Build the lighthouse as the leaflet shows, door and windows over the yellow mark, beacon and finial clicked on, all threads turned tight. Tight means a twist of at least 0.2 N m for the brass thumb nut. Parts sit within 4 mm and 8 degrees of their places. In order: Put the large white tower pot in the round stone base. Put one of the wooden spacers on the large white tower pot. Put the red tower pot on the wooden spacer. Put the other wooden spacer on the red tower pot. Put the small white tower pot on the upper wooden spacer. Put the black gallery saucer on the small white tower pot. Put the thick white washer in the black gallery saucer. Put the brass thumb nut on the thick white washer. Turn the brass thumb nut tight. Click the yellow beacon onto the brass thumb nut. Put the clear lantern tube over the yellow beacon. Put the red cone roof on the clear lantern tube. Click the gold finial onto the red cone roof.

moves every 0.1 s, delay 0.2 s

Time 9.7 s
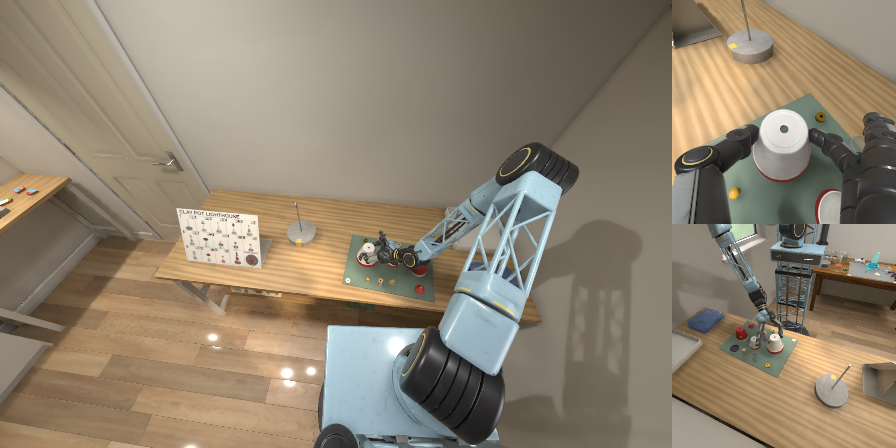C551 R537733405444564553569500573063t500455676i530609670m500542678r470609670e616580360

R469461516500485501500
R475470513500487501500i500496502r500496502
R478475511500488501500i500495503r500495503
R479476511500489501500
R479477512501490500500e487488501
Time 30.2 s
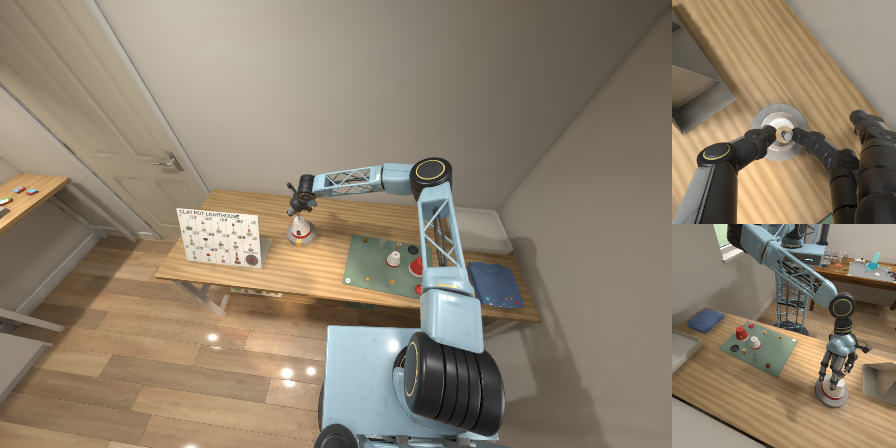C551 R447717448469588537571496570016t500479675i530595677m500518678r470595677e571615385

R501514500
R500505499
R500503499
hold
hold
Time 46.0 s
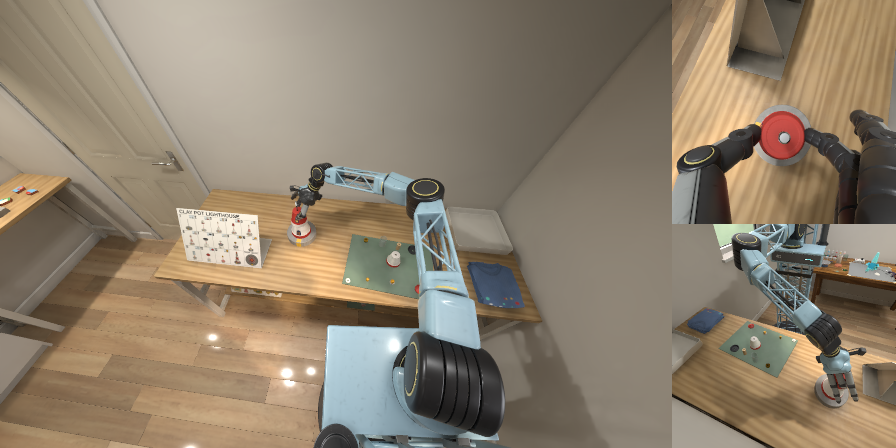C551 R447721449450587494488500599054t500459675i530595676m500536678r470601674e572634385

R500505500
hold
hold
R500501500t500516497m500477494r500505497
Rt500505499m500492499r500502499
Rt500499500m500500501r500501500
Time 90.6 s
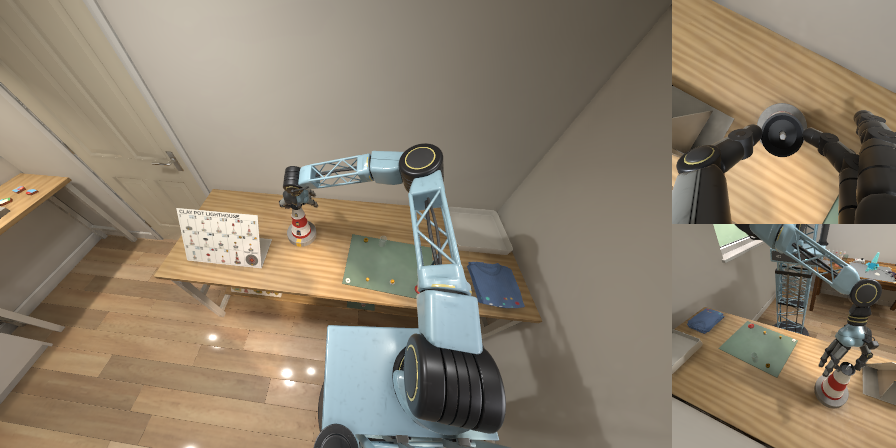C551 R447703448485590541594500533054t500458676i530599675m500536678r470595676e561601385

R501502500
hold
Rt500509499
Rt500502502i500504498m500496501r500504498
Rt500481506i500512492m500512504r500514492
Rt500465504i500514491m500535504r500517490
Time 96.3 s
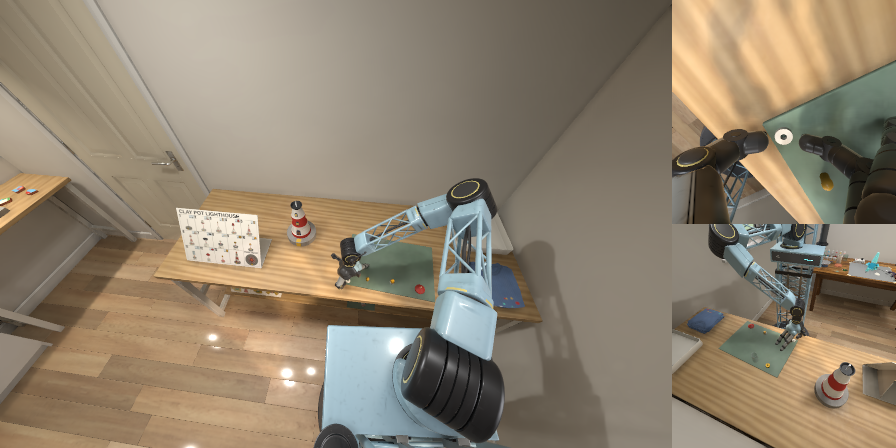C551 R513766376500600500566500576036t500469658i530625657m500528660r470625657e604624376

R500504499
R500504499
R500504500
R500500500
Rm500500501
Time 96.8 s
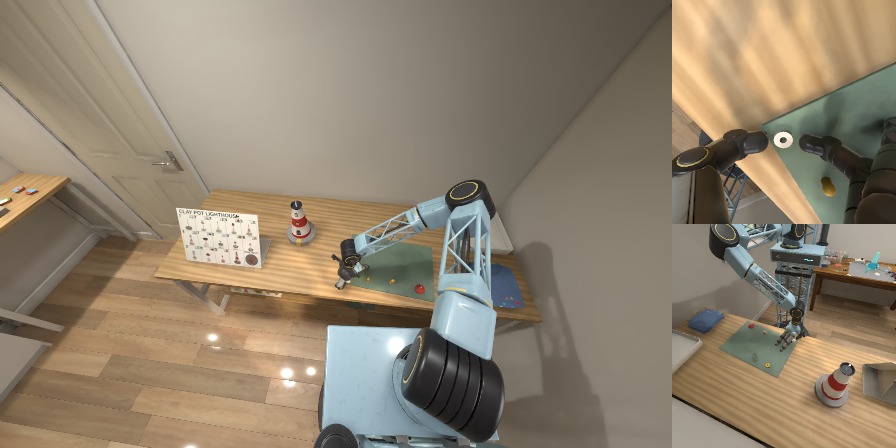C551 R513768376500600500566500576036t500469658i530625657m500528659r470625657e604626376

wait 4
Rt500502500m500498501
Rt500505500m500495500
hold
Rt500504500m500495500
Rt500503500m500495500
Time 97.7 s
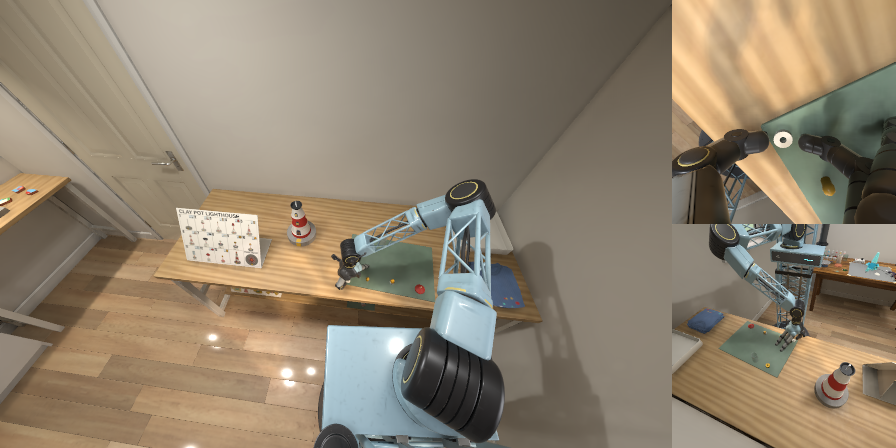C551 R513767376500600500566500575031t500472658i530625657m500526660r470625657e604626376

R500501500t500503500m500495500
Rt500503500m500495500
Rt500504500m500495500
Rt500504500m500495500
Rt500499500m500499500
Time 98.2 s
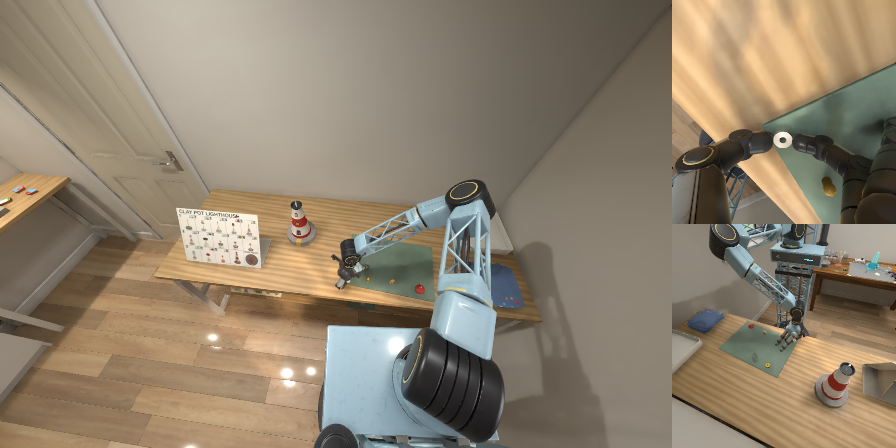C551 R513767376500600500566500576020t500475658i530625657m500519660r470625657e604626376

Rt500501498i500497502m500497498r500497503
Rt500502498i500493506m500496497r500493506
Ri500493506r500493506
Rt500503499i500492506m500496499r500492506
Ri500492506r500492506
Rt500503499i500492506r500492506
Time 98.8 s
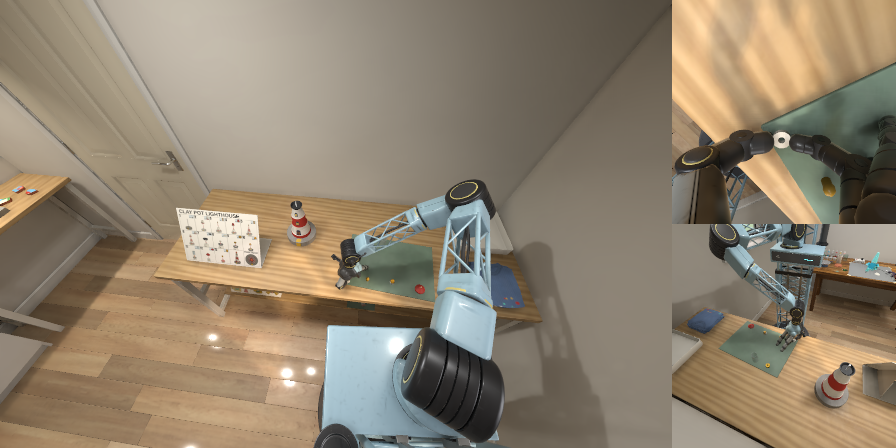C551 R513767376500600500566499575017t500476657i530620661m500516659r470620661e604626376

Ri500492506m500496499r500492506
R500500499t500504499i500492506r500492505
R499492500r500492505
R497481502m500495498r500493505
R491469511t500504499i500496502m500493497r500494504e501479499
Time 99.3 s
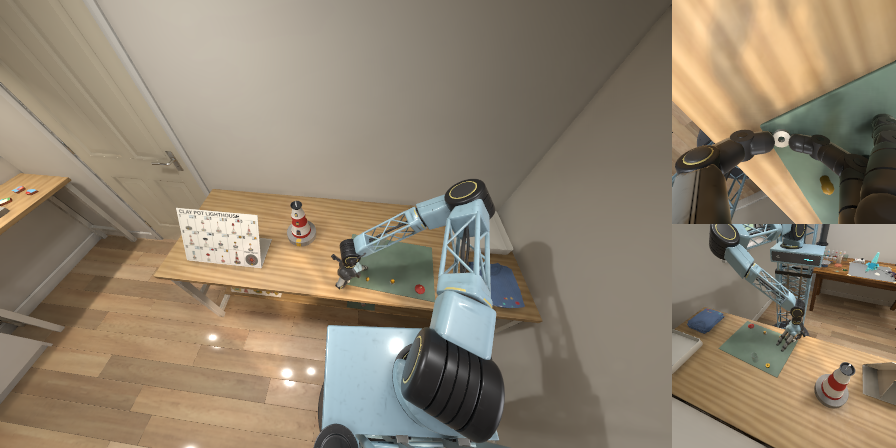C551 R513767376501600501566498575016t500477657i530614666m500516660r470613666e603624376

R483461520t500505498i500497502r500494503
R476458529499501500500i500496502m500492496r500495503
R469458535t500506498i500494503m500491496r500494503
R467459538499501500500i500494503m500490495r500494503e480480506
R466461539i500493504r500494503e477487507
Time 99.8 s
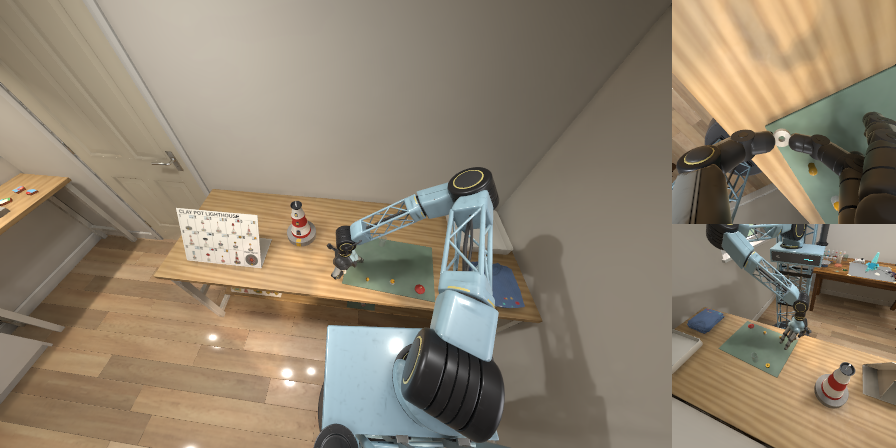C551 R505748386500600500566500575015t500477658i530606671m500516660r470603672e597610378

R465463539500502500500i500493503r500496502e476489507
R465464540
R465464540500501500500
R465464540500501501500t500507496i500499501r500498501
R465465540500502501500
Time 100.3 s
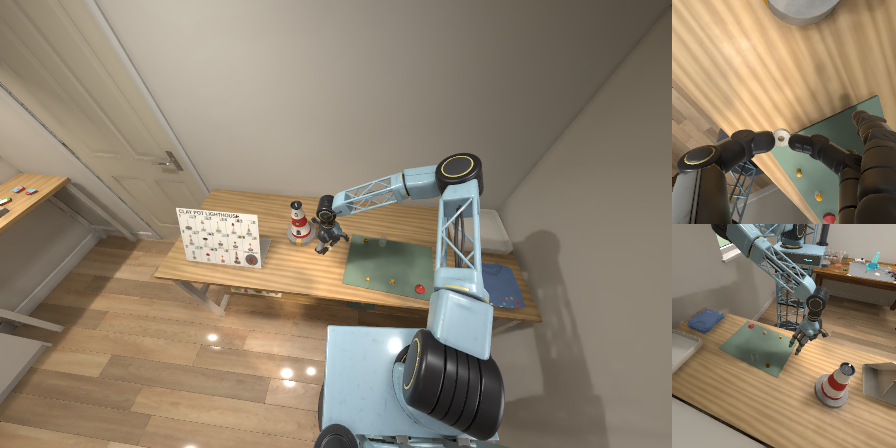C551 R486727407500600500568500573015t500477659i530596675m500515660r470597675e584604381

R465465540501502500500
R464465541
R464465540501501500500
R466467539
R468469537501501500500
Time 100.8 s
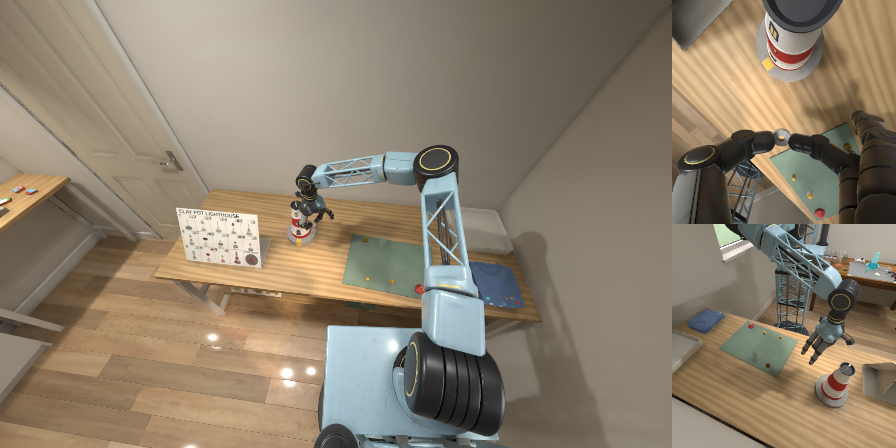C551 R466708429500600499570501571015t500477659i530595676m500515660r470595676e565601384

R473475531501501500500
R479482524501501500500
R486492517
R491499511
R495503505
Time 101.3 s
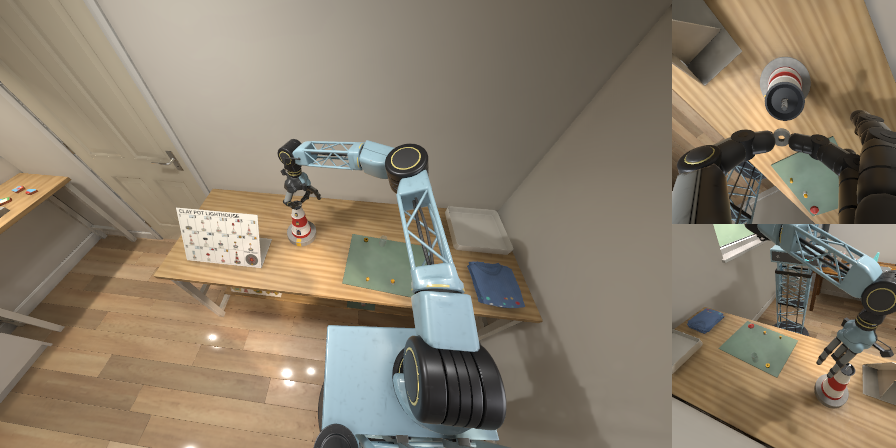C551 R451694445500600499571501570015t500477659i530595676m500516660r470595676e547602385

R499503502
R501502500
hold
R500501500
hold
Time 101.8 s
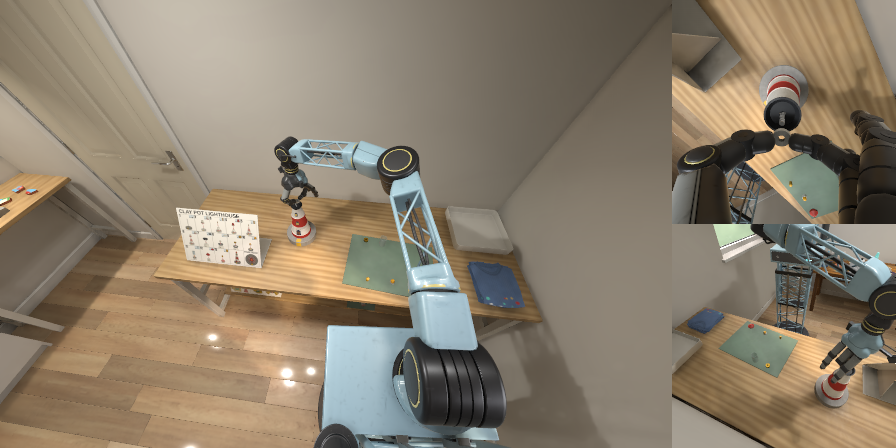C551 R449695447500600500571500570015t500477659i530595676m500516660r470595676e545603385

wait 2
R500500500
R498500501
R497501503
R497501503
R497501503
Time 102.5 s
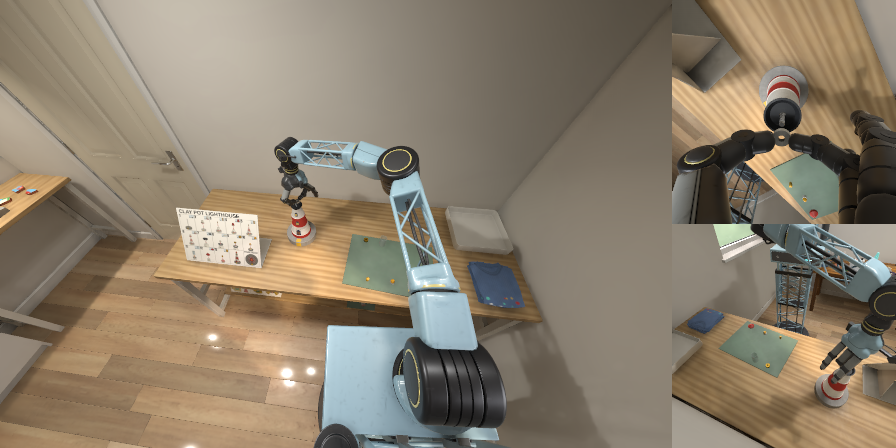C551 R449695448500600500571500570015t500477659i530595676m500516660r470595676e544604385

R498500503
R498500503
R497500503
R497501502
R499502501
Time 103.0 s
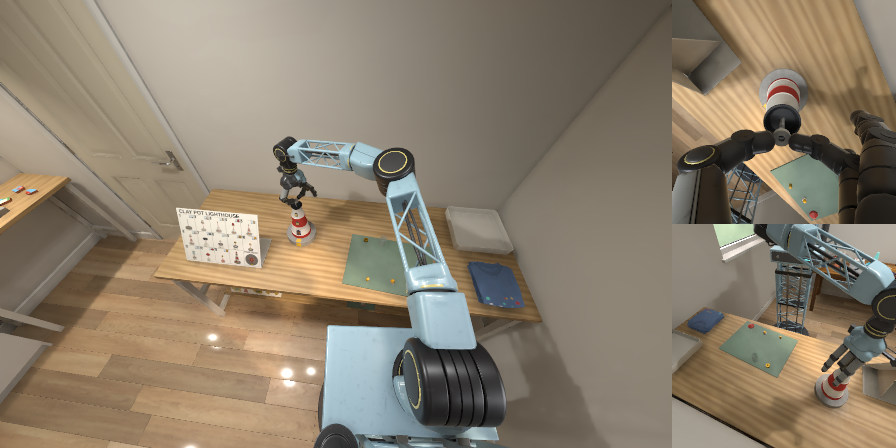C551 R447696449500600500571500570015t500477659i530595676m500516660r470595676e542605385

R500503500
R500503500
R500502500
R500502500
R501503500
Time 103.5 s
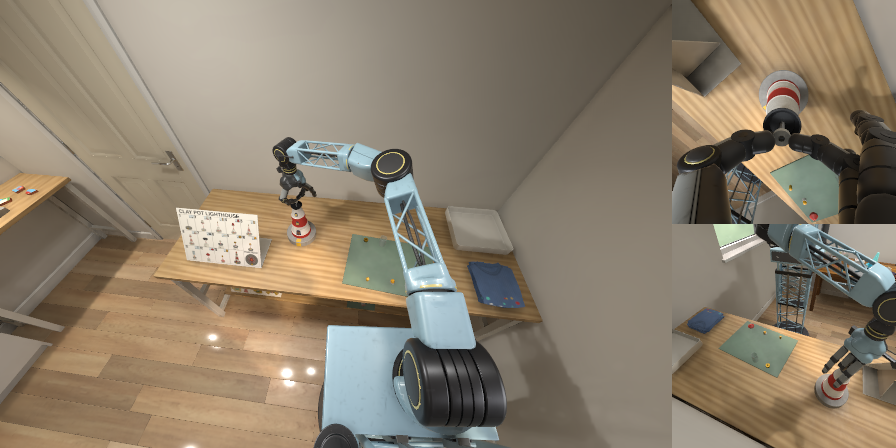C551 R447697450500600500571500570015t500477659i530595676m500516660r470595676e541606385

R501504500
R500505499
R500506499
R500506500
R500506500
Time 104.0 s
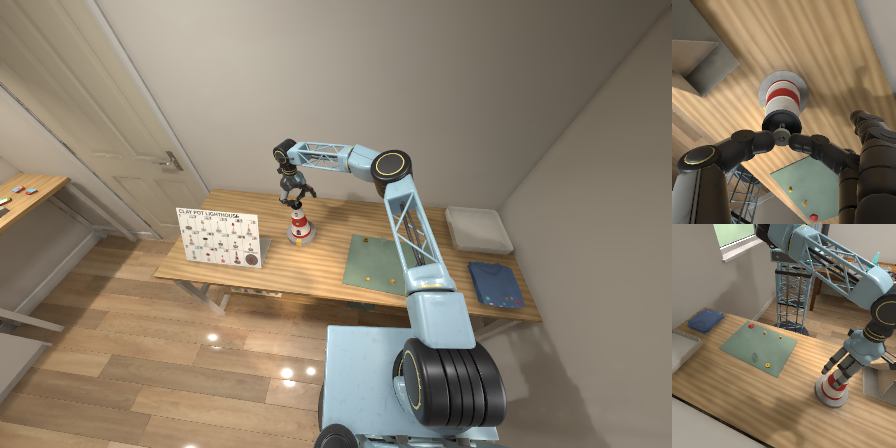C551 R447699450500600500571500570015t500477659i530595676m500516660r470595676e541607386

R500505500
R500505500
R500505500
R500505499
R500505499
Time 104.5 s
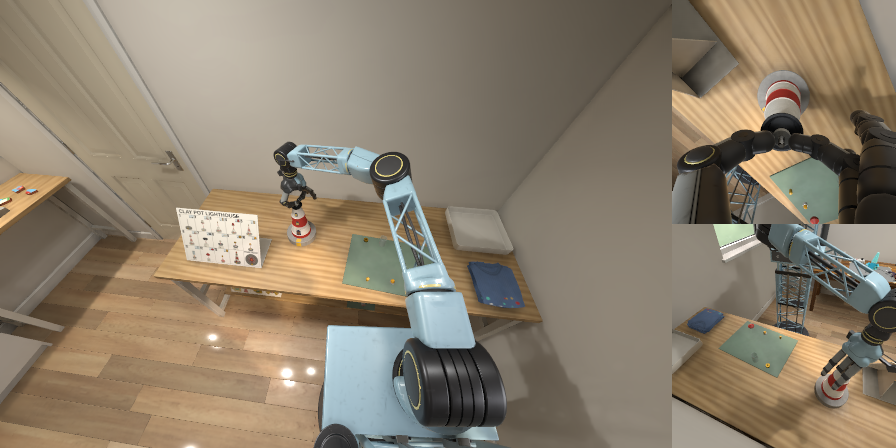C551 R447703450500600500571500570015t500477659i530595676m500516660r470595676e540609386

R500504500
R500503500
hold
R501502500
hold
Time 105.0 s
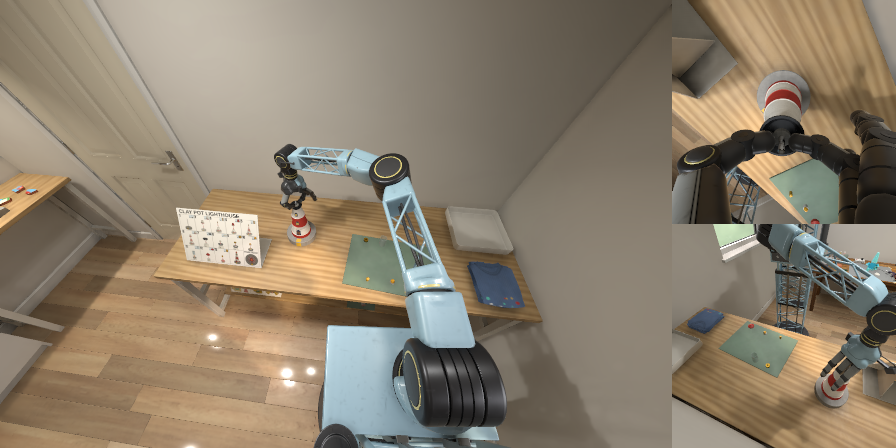C551 R447705450500600500571500570015t500477658i530595676m500516660r470595676e540610386

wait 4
R500500500
hold
hold
hold
R500501500t500504498m500494498
R500502499t500501500m500499500
Rt500499500m500501500
R500501500
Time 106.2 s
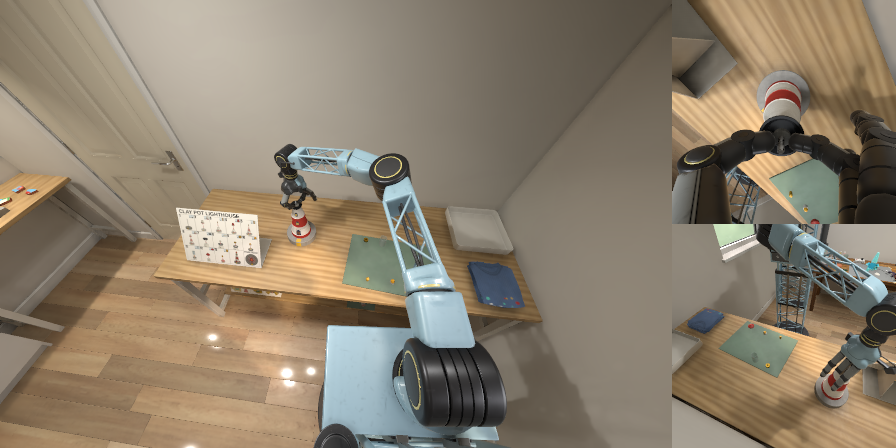C551 R447705450500600500571500570015t500477658i530595676m500516660r470595676e540610386

R500495500t500498500m500502500
R502488500t500498500
R510480499t500495500i500508496m500506500r500508496
R521480497t500493500i500517491m500509500r500517491
R537497495t500491501i500517490m500511500r500520489
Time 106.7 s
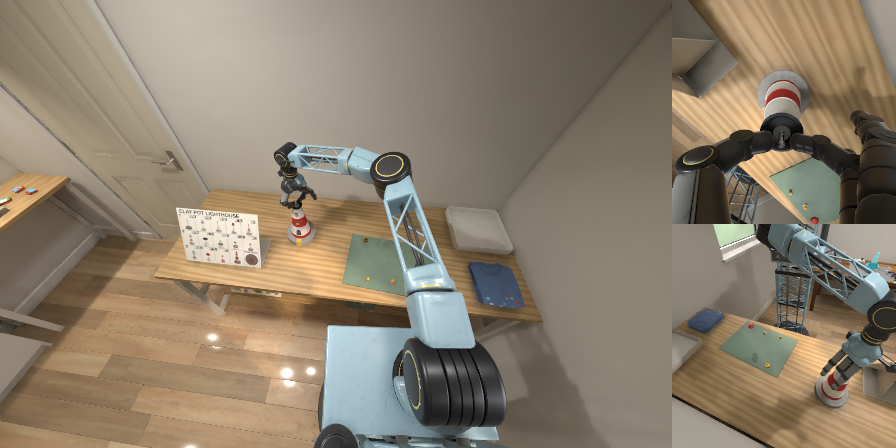C551 R447701449500600500571500570019t500476658i530595676m500518660r470595676e541609386

R550516493t500493500i500515490m500509500r500516489
R556528493t500497500i500512491r500512491
R556530492i500511491r500509492
R555530491r500506495
R554530492r500502498
